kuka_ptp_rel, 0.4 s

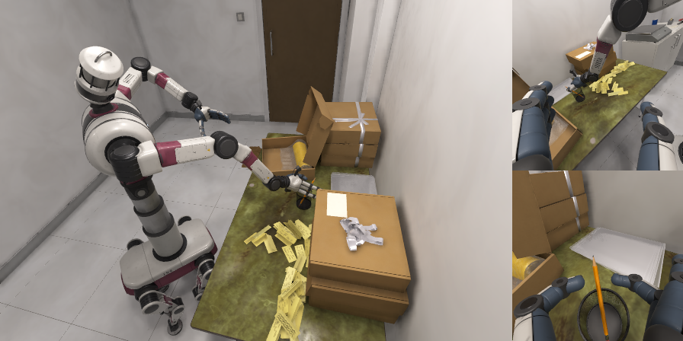R joints 84 -1 -13 56 3 36 102, 779 -320 149, 90 -10 -41, -11 -99 0, 35, tips 0 -27 129, 23 102 129, 0 26 131, -23 102 130. L joints 115 51 46 120 26 -18 -48, 467 48 418, 18 -92 -34, -96 -8 -28, 126, tips 0 76 145, 23 -74 147, 0 -74 147, -23 -74 147. Torso joints 333. Camera 106 -1087 1078, 34 69 -64, 86 -51 -9

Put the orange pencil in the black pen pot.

R: PTP_REL {A1 15.99, A2 -0.90, A3 3.00, A4 22.50, A5 -7.52, A6 -2.46, A7 2.96}
R: GRIP(49.8)
